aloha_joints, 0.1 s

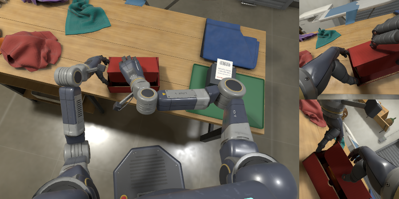R joints 13 67 -88 103 7 -79 61, 519 56 926, 48 -6 -87, 80 43 42, 56, tips 13 7 124, 21 78 125, 4 78 125, -13 75 122, -28 76 110. L joints 26 33 -26 94 32 -85 15, 551 158 872, -3 -37 -93, -100 4 2, 89, tips 15 5 124, 23 -99 125, 6 -98 125, -10 -40 66, -21 -39 60. Torso joints 517. Base. Camera 154 43 1610, 32 -8 -95, -12 -99 5
[0.457, 0.581, -0.456, 1.645, 0.566, -1.487, 0.259, 0.92, 0.015, 0.005, 0.124, 0.023, -0.099, 0.125, 0.006, -0.098, 0.125, -0.010, -0.040, 0.066, -0.021, -0.039, 0.060, 0.227, 1.177, -1.543, 1.794, 0.121, -1.383, 1.065, 0.59, 0.013, 0.007, 0.124, 0.021, 0.078, 0.125, 0.004, 0.078, 0.125, -0.013, 0.075, 0.122, -0.028, 0.076, 0.110, 0.517, 0.000, 0.000, 0.000]

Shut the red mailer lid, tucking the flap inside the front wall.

[0.453, 0.559, -0.466, 1.618, 0.545, -1.467, 0.252, 0.77, 0.011, -0.005, 0.126, 0.019, -0.095, 0.126, 0.006, -0.098, 0.125, -0.010, -0.040, 0.065, -0.021, -0.039, 0.060, 0.226, 1.148, -1.594, 1.794, 0.010, -1.373, 1.110, 0.68, 0.015, 0.007, 0.124, 0.021, 0.087, 0.125, 0.004, 0.087, 0.125, -0.013, 0.088, 0.122, -0.028, 0.088, 0.109, 0.516, 0.000, 0.000, 0.000]
